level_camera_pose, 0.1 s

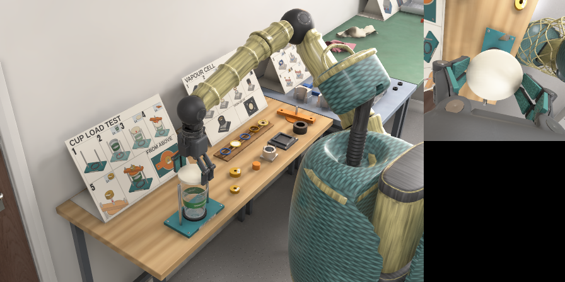R -64 958 1261, 0 100 -1, 79 0 -61, 99. Camera 1139, 0 55 83, 100 1 0
R484740565500600499579500439099

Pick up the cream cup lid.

R484746565500600499579499439089
